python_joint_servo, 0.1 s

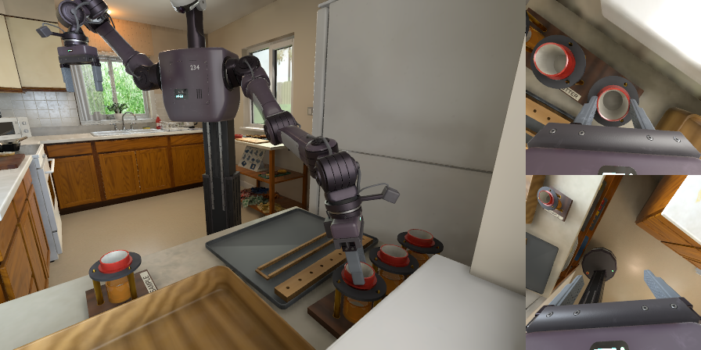R joints -8 139 37 122 -75 51 150, 374 -238 514, 0 0 -100, 0 -100 0, 110. L joints 38 31 11 39 -9 -74 64, 565 620 129, 4 29 -96, 99 -13 1, 57. Torso joints 872. Base. Camera 1059 557 452, -93 -27 -26, -27 96 -1
right.servo_j([-0.147, 2.426, 0.646, 2.132, -1.303, 0.889, 2.621])
right.gripper.move(0.110)
left.servo_j([0.663, 0.542, 0.200, 0.689, -0.163, -1.294, 1.118])
left.gripper.move(0.057)
torso.move(0.872)
base.move(0.000, 0.000, 0.000)

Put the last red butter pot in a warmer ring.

left.servo_j([0.672, 0.540, 0.189, 0.662, -0.155, -1.272, 1.116])
left.gripper.move(0.052)
